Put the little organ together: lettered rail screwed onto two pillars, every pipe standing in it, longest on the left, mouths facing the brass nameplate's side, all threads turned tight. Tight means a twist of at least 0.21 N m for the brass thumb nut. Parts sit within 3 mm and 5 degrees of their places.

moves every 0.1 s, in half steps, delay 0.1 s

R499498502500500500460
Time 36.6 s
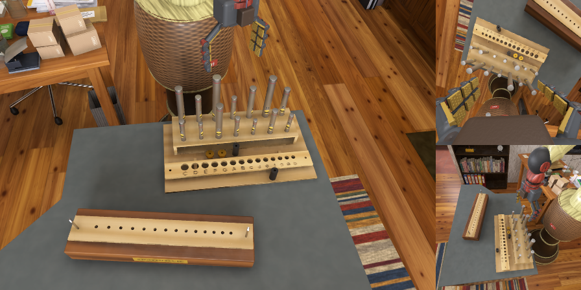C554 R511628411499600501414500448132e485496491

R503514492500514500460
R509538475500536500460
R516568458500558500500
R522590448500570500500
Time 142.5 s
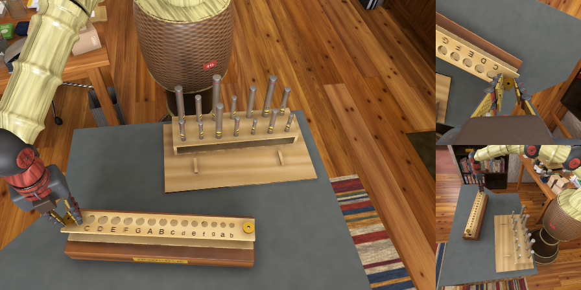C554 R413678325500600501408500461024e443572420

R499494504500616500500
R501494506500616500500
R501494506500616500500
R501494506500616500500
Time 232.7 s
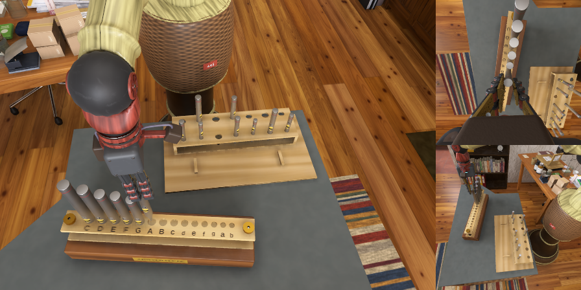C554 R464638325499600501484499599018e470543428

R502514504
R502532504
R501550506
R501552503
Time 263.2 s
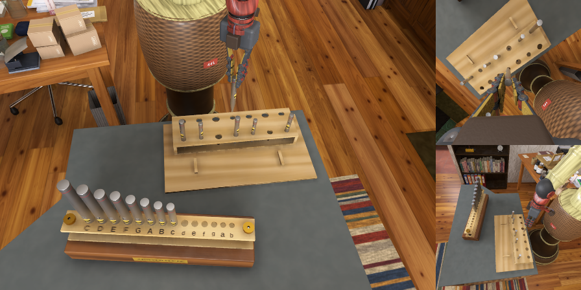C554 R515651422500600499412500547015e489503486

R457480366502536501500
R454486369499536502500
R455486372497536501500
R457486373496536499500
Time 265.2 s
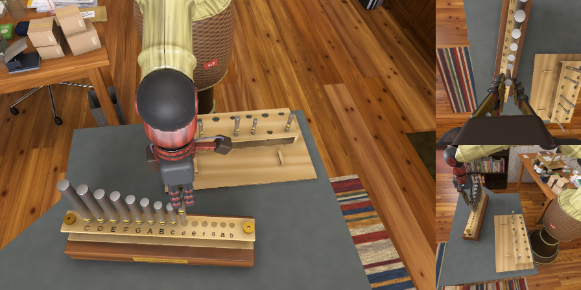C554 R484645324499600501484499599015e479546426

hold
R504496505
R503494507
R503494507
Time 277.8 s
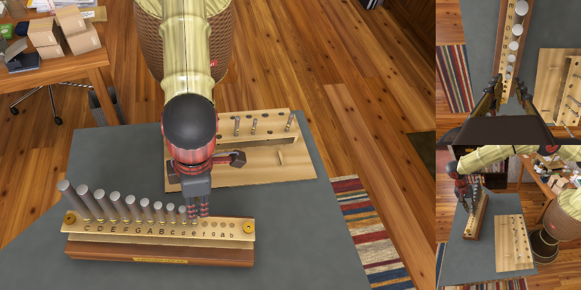C554 R491653325500600501483499598028e483548425

R536498605502470501500
R540532617502466501500
R541534616502466501500
R539534619503466499500
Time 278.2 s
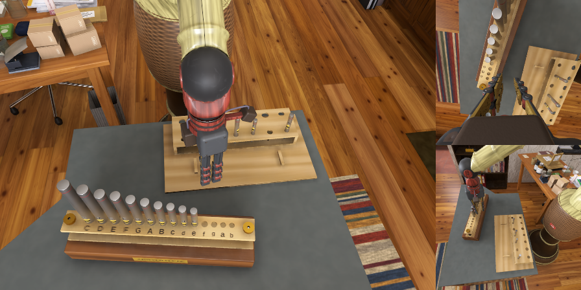C554 R497650345499600500464500593028e486532438

R537534618503466499500
R537534618501466498500
R538534616500466500500
R540534617502468501500
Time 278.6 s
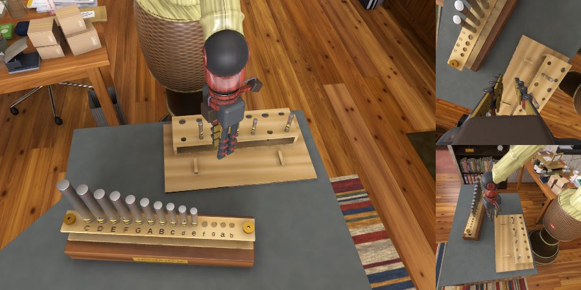C554 R505658368500600500442500582028e489523450

R538534616503468499500
R536534612503468499500
R533532606501470498500
R529526591501474498500
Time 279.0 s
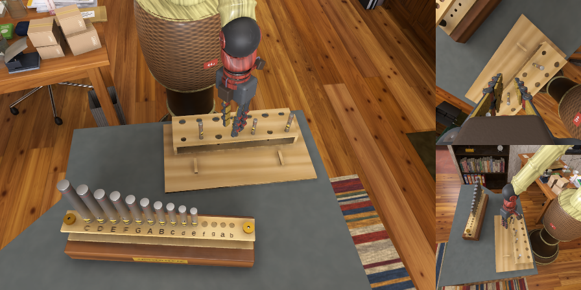C554 R513665392499600500425499566028e493518460

R522520572501480498500
R514512548502486501500
R508508527502492501500
R503502514
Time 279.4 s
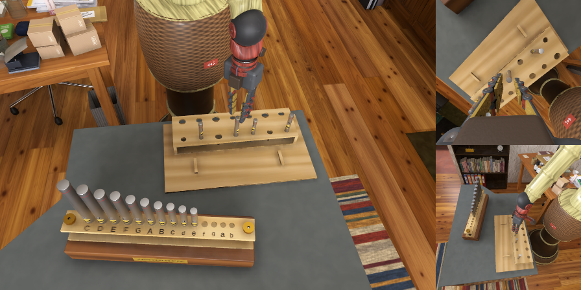C554 R519670407499600500416499554028e497517466

hold
hold
hold
hold
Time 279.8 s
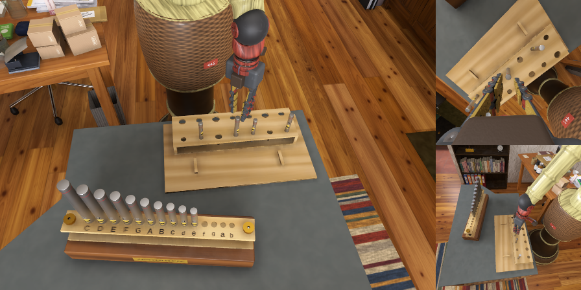C554 R519671408499600501415499553028e497517466

hold
R497498501
R496498499
hold
R497498501
hold
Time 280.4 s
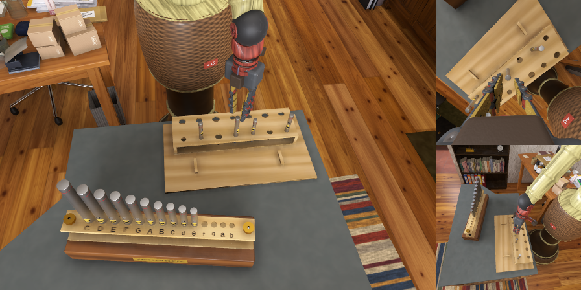C554 R519671408499600501415499553028e497517466

hold
R499512502
R499526502
R499536502
R500532500
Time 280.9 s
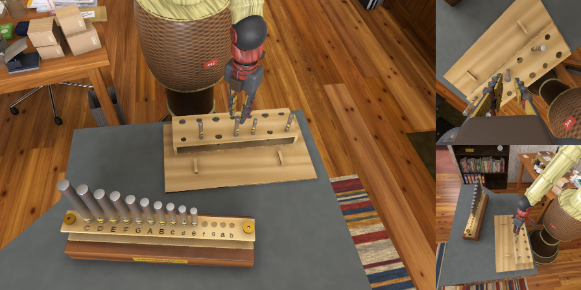C554 R519674408499600501415499553028e498519464

R499520502
hold
hold
R498496503498500499472
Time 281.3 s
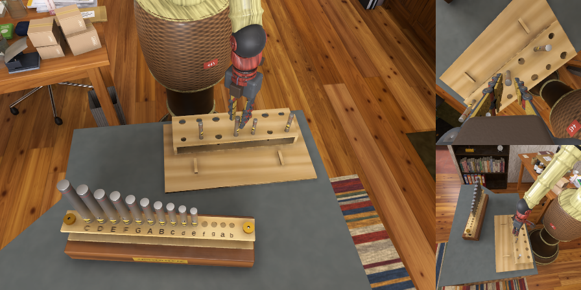C554 R519679408499600501415499553028e499521461

hold
hold
hold
hold
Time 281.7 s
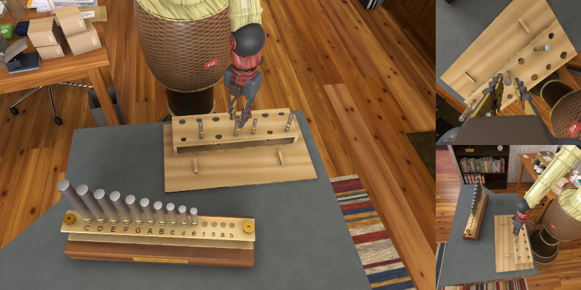C554 R519679408499600500415499553023e498521461

hold
hold
hold
hold
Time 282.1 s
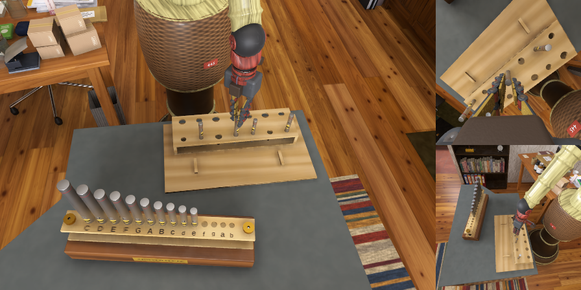C554 R519679408499600500415499553014e498521461

hold
hold
hold
R499462502
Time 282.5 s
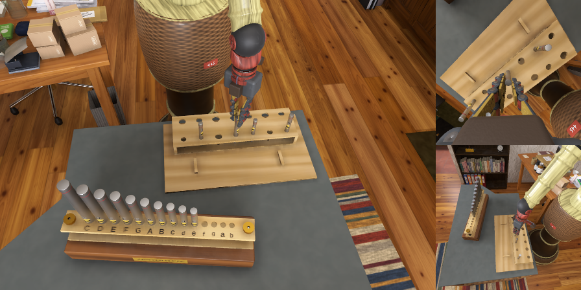C554 R519679408499600500415499553014e498521461

R497424501
R496386495500502500500
R493378486500506500500
R485394450502514501500
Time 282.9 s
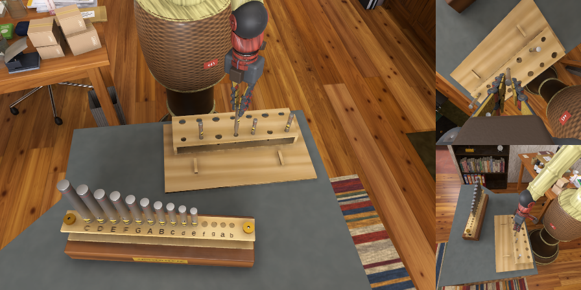C554 R518666408500600500415500553014e495514469

R476426412502524501500
R469458384503532499500
R467478373500538500500
R464486373499538502500
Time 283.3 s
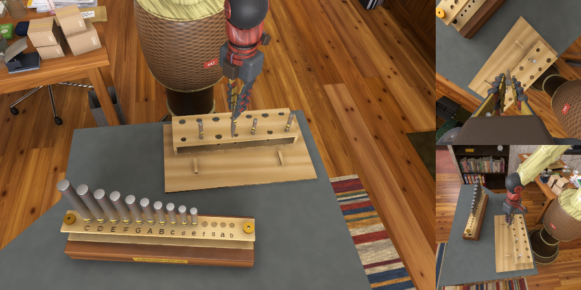C554 R514650389500600501427499568014e492511467

R464484376497538501500
R463482378497536501500
R464482376497536501500
R465486374497538501500
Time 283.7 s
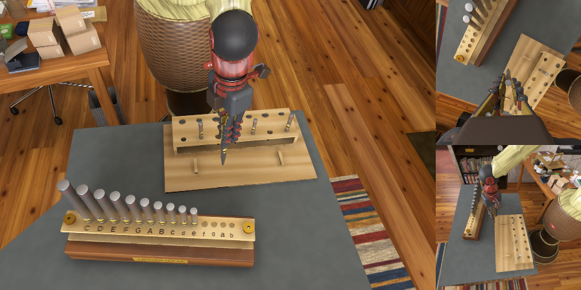C554 R507648366499600502444498583014e490520452

R467486375497538501500
R469486379497536501500
R471486388497534501500
R475492407496528499500
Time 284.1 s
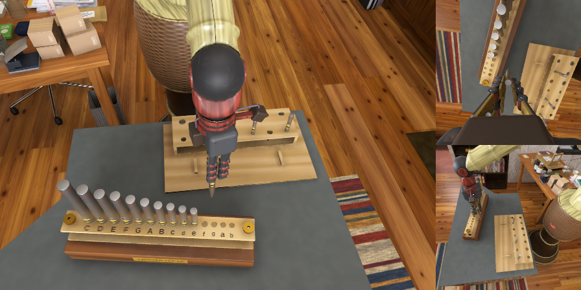C554 R500645337499600502471498596014e487534435

R481500427496522499500
R489508459
R497514486497506501500
R502508501
